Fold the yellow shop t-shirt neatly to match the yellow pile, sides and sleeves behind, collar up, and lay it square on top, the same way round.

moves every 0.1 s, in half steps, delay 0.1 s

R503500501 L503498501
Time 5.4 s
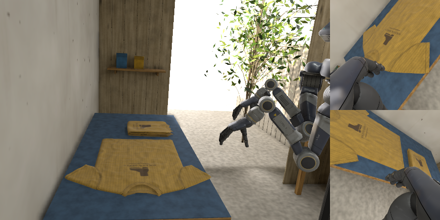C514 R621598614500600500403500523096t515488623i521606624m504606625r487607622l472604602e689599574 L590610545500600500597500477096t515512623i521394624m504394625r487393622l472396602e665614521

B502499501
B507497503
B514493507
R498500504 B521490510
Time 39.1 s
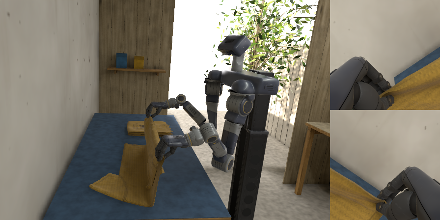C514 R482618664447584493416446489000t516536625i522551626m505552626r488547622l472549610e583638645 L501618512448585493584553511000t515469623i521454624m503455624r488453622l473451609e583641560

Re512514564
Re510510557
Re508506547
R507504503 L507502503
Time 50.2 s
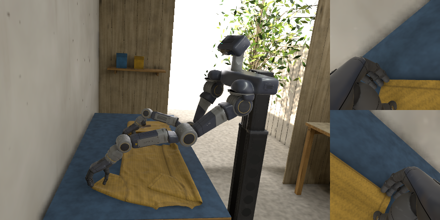C514 R451666662500600500401500487038t515520624i521573626m504574625r487574622l472576610e550631649 L432666534499600500599501512038t515480624i521427626m504427625r488426621l472424609e533606554

hold
hold
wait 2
R501504502 L503502501
R501510502 L503510501500498500500
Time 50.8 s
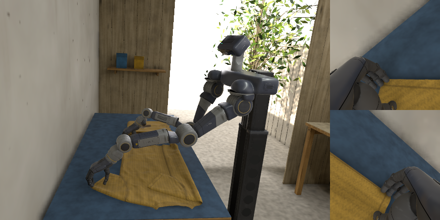C514 R451666662500600500401500487038t515520624i521573626m504574625r487574622l472576610e550631649 L432666534499600500599501512038t515480624i521427626m504427625r488426621l472424609e534607554

R501512502502500499500 L504514500
R503510501 L506514501
R502504499 L503512501499500498500
R502502499 L506512501
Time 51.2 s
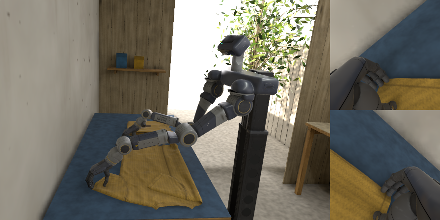C514 R451668662500600500401500487038t515520624i521573626m504574625r487574622l472576610e550631649 L432668534499600500599501513038t515480624i521427625m504427625r488426621l472424609e534606553

R500502500
R500504500
R500506500 L507510500i500498500
Lm499499500
Lt500499500
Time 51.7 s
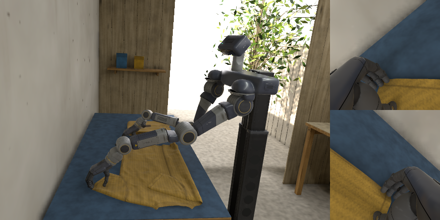C514 R451668662500600500401500487038t515520624i521573626m504573625r487574622l472576610e550631650 L432668534499600500599501513038t515480624i521428625m504427625r488426621l472424609e533604553

Li500498500m499498500
R502506499 Lt500499501
Rt500501500i501501499 L507508500m500499501
Ri501502500 Lt500499501i499498501
Rt500502501
Lm501499500
hold
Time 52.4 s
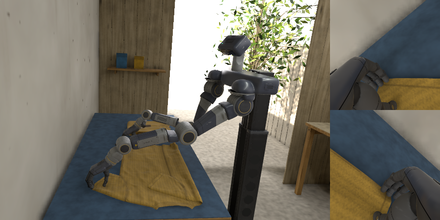C514 R451668662500600500401500487039t515520625i522574625m504573625r487574622l472576610e550631649 L432668534500600500599500513038t515479625i520426625m504426626r488426621l472424609e532604553

Rt500505500i500499500m500499501r500498500 L506510501t499495499i500501500m501502500r500501500l500501500
Rt500508499i499495500m500495500r500495500l500496500 Lt500492499i501505500m500505500r500504500l500504500
Rr500495500
Rt500507500i500495500m500494500r500494500l500496500 Li500506500m500505500r500504500l500505500
Rt500505500i500495500m500495500r500494500l500495500 L508508502t500495500i500506500m500505500r500504500l500505500
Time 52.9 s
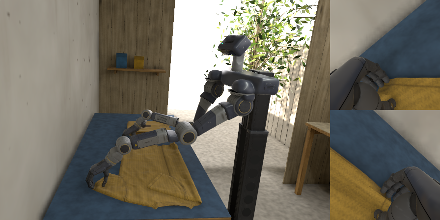C514 R451668662500600501401500487031t515524625i521570625m504569625r487570622l472573610e550631649 L432668534500600500599500513030t515474625i521429626m504430625r488429621l472428609e532604553

Rt500505500i500495500m500495500r500494500l501495500 Li500506500m500505500r500504500l500505500
Rt500506500i500495500m500495500r500494500l501494500 Lt500495500i500506500m500505500r500504500l501506500
Rt501507499i500494500m500495500r500494500l500494500 L506510501t500495500i500506500m500505500r500504500l501506500
Rt501507499i500494500m500495500r500494500l500494500 Lt500494500i500506500m500505500r500504500l500506500
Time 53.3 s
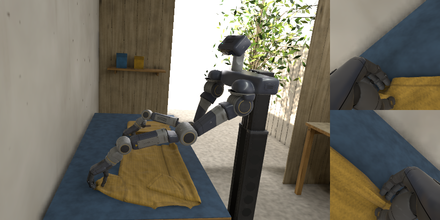C514 R451668662500600501401500487021t514528625i521565626m504563625r487562622l473567610e550631649 L432668534499600500599501513021t515471625i521435626m504436625r488434621l472434610e533605553

Rt500507499i500494500m500495500r500494500l500494500 L507510503t500494500i500507500m500505500r500504500l500506500
Ri500494500m500495500r500494500l500494500 Lt500493499i500507499m500505499r500504500l500506500
Rt500505500i500494500m500495500r500494500l500494500 Lt500492499i500507499m500506499r500504500l500506500
Rt500505500i500493500m500495500r500494500l500494500 Lt500493499i500506500m500505500r500504500l500506500
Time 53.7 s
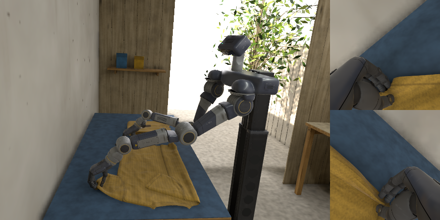C514 R451668662500600500401500487009t515534624i521558626m504557625r487555622l472559610e550631649 L432668534500600500599500513009t515466625i521443626m504442625r488439621l472442610e533604553

Rt500506500i500493499m500495500r500494499l500494500 Lt500494499i500505500m500504500r500504500l500506500
Rt500507500i500492498m500494500l500494499 Lt500494499i500506499m500504500r500505500l500505499
Rt500503499m500494499 Lt500493500m500505500r500505500
Rt501514496i499492498m500496498 Lt500497499i500502499m500505500r500505500
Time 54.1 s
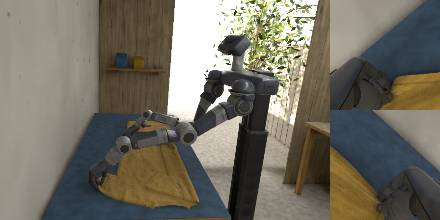C514 R451668662500600500401500487002t515535626i521552626m504552626r487547621l472551609e550631649 L432668534500600500599500513000t515463625i521447626m504447625r488445621l472449609e533604553

Rt503528489i498485494m501492495 Lm500505500r500505500
Rt505539482i497480491m501489494 Lt501485495i499508497m500503498r500505500
R503506501t505540480i497478490m501488494 Lt503472489i498515494m500505496
Lt505461481i497521491m501508495
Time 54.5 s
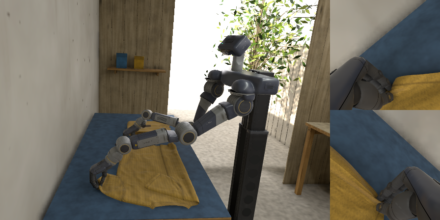C514 R451668662500600500401500487000t515536625i522550626m504552626r487547621l472549609e550631649 L432668534500600500599500513000t515463625i522448626m504451626r488451622l472451609e533604553

Rt505540480 L506508501t505461480i497522490m501509495
hold
R503508501
L507510503
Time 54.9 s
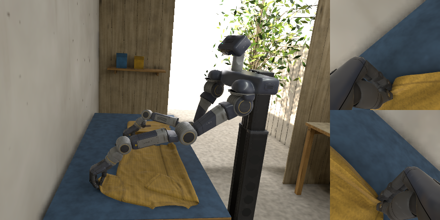C514 R451668662500600500401500487000t515537625i521550626m504551626r487547621l472549609e550631649 L432668534500600500599500513000t515460625i523448626m505450625r488453622l472451609e533604553

R503506501
hold
hold
R503508501
hold
hold
hold
R503506501
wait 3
L508502502
R503502501 L511494503
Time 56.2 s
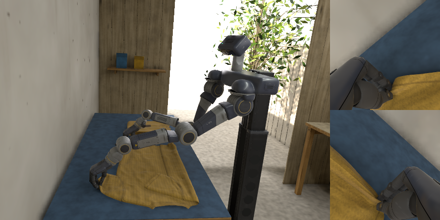C514 R451668662500600500401500487000t515538625i521551626m504551626r487547621l472549609e550631649 L432668534500600500599500513000t515460625i523448626m505450625r488453622l472451609e533604553

R506498501 L511484503
R507494503 L512470504
R508488502 L517460504
R508484502498500501500 L523454502
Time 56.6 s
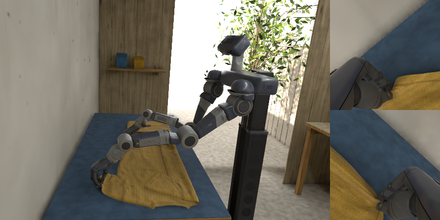C514 R451667662500600501401500487000t515538625i521551626m504551626r487547621l472549609e550631649 L434664535500600500599500513000t514460625i523448626m505450625r488453622l472451609e535609554

R508484502 L527454505501500502500
R508486502499500506500 L528458503
R510488501500500507500 L530460502499500503500
R511488503500500507500 L533460503500500504500
